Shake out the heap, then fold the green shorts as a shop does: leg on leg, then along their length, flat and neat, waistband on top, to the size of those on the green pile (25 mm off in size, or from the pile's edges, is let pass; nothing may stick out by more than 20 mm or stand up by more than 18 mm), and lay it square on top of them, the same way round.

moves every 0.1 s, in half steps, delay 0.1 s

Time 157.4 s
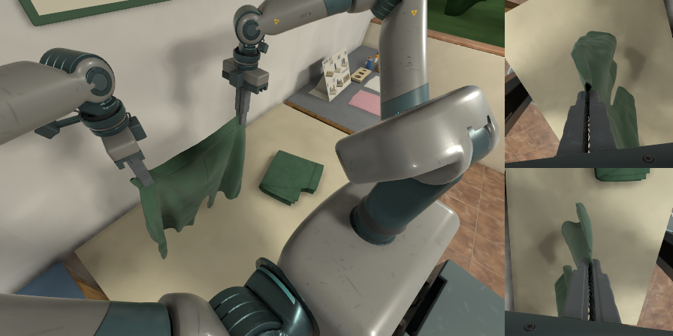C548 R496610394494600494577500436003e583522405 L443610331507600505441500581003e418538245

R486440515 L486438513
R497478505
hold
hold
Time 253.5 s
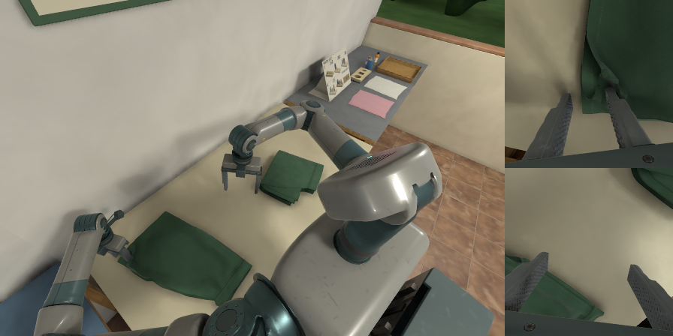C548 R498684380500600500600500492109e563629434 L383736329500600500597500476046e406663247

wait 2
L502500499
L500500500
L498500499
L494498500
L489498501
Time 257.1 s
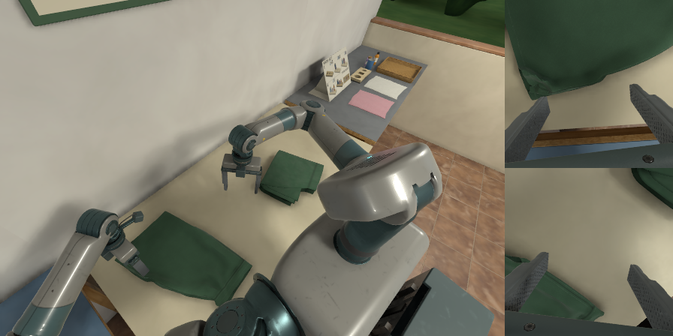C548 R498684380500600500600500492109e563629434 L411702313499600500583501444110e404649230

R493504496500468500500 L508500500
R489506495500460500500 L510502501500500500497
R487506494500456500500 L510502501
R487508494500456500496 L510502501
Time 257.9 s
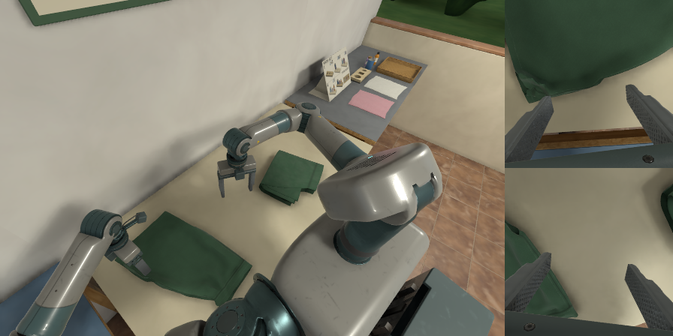C548 R494686379500600500593500536102e559631433 L413703313499600500583501444100e404650230

R482512491502456501500 L510504501
R482512491502454501500 L512504501501500498496
R480512489500454500500 L512504501
R480512489500454500495 L510504501
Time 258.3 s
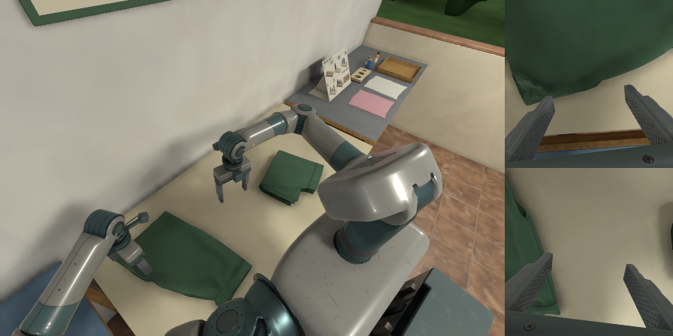C548 R490689377500600500579500561098e555632431 L415704314500600500583500444096e404651231

R480512489499456502500 L510504501
R480512489499456502500 L510504501500500500495
R478512488499456502500 L513504499
R478514488500454500496 L513504499
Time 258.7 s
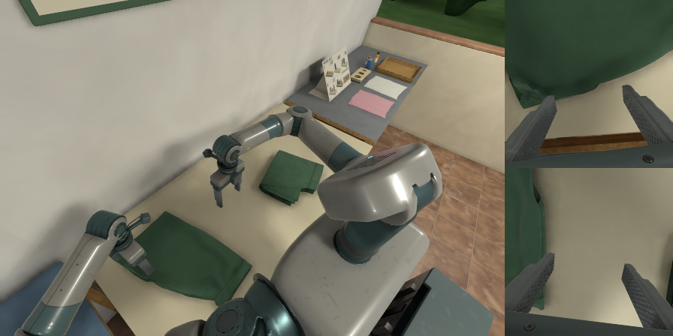C548 R486691375500600500559500581093e551633429 L416705314501600500582499443091e404651231

R477514486500454500500 L510504501
R477514486500454500500 L510504501500500500496
R475512485499456502500 L510504501
R473512484499456504496 L513504499
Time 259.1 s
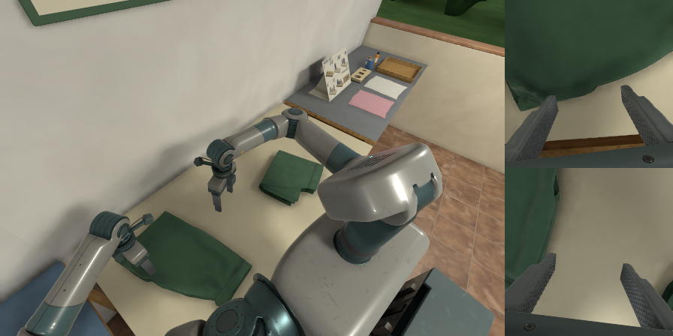C548 R482694373500600500533500594089e547634427 L418706314501600500583499444087e405652231

R471514484499456504500 L513504497
R468514481501454504500 L513504497500500500496
R466514479501454502500 L511504497
R463514476499454502496 L511506497
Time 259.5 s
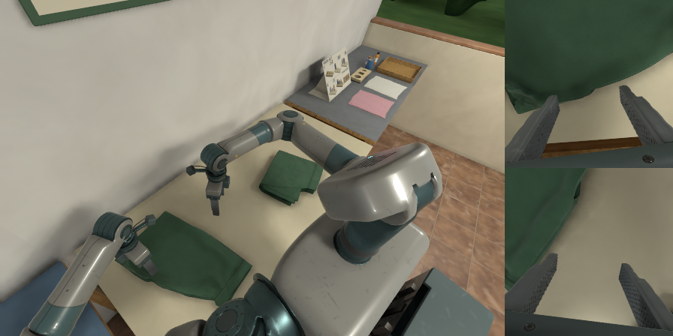C548 R476697370499600499506501600085e542635424 L419708314501600500582499443083e405653231

R463514476499454502500 L511506497
R463516478499456504500 L513506497500500500496
R463516478499456504500 L513504499
R463518476499454504496 L513504499
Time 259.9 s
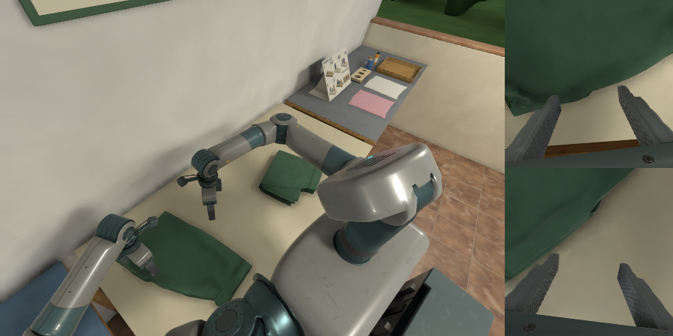C548 R470699366499600499480501598081e536636420 L421709313501600500583499444079e405653231

R463520476499454502500 L511506499
R463522476499454502500 L511508499500500500497
R465524476499456504500 L513510499
R467524477499456504497 L512512501
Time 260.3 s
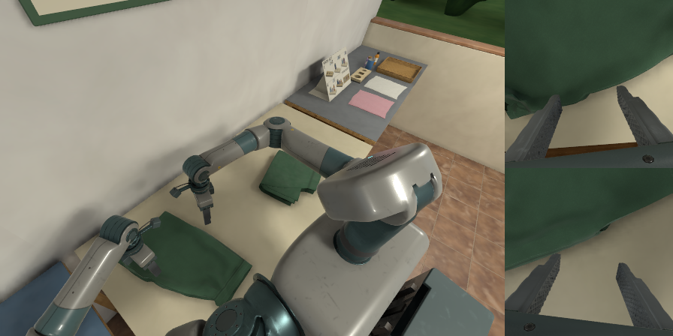C548 R462703361498600498451501587077e530638416 L422710313501600500583499444076e405654231

R473528478499456504500 L514512502
R475530479499454504500 L512514503499500502496
R476536481499458504500 L512516503
R480542482501464502500 L511524505
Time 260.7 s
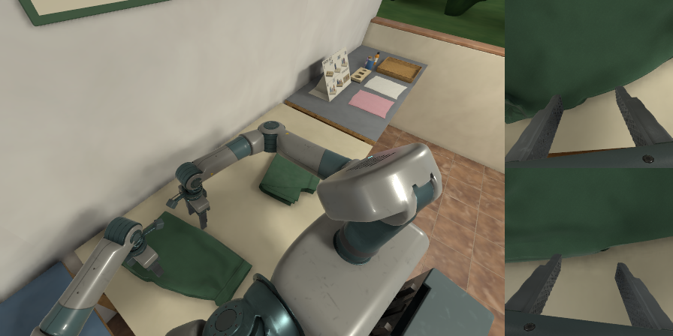C548 R456709357497600496428501570074e526640411 L424713313501600500583499444072e406656231

R484560481501476502500 L512544509
R490576483499488502497 L511566511
R493578486499496502497 L510572509
R496564491 L508560508
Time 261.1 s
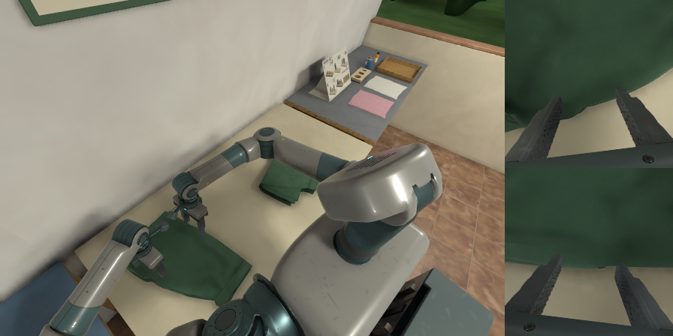C548 R452719354497600496417500556071e523645407 L426721315500600499583499444072e407660233

R499538496 L507536504
hold
hold
R502498499
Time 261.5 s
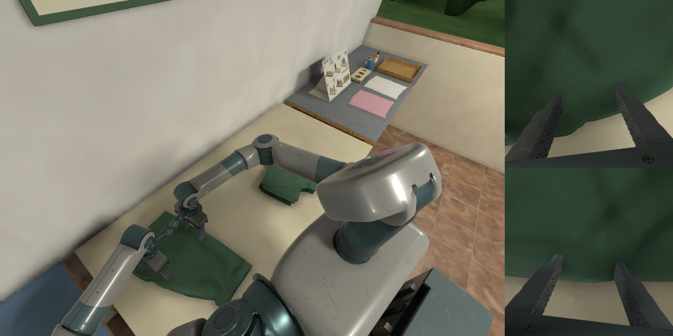C548 R452728353497600496417500556071e523650405 L427729316500600499582499443072e409664233

hold
L502498501
R502502499 L502500501
R502504499 L502504501
R502508501 L502508501
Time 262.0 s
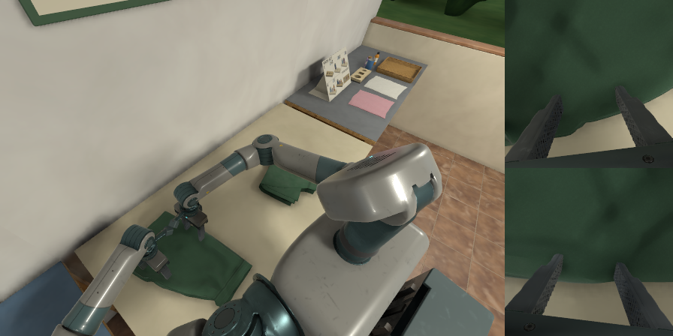C548 R451728353497600496417500556071e523650405 L427729316500600499583499444072e409664233

R502510501500502500500 L502510501
R502512501 L502510501
R502512499 L502510501e498498499
R502512499 L502510501
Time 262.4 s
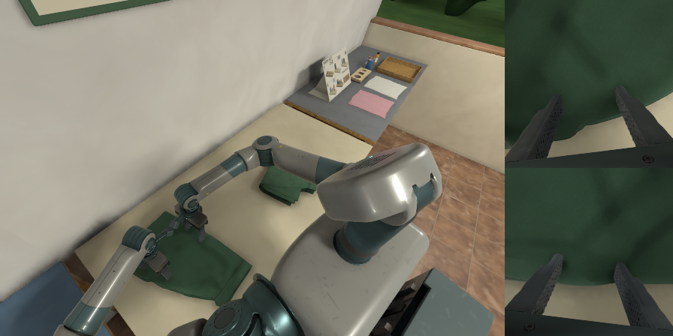C548 R451730353497600496418500557071e523652405 L427731316500600499583499444072e409665233

R504512499 L500510500502500501500
R504512499 L500510500
R502512501 L502510499
R502512501 L502510501
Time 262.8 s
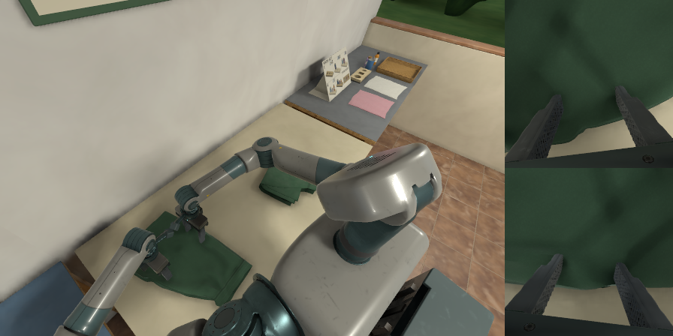C548 R452733353497600496418500557071e523653404 L426734316500600500583500444072e409664233

R502512501 L502510501
R502510499 L502508501
R502508499 L502506501
hold
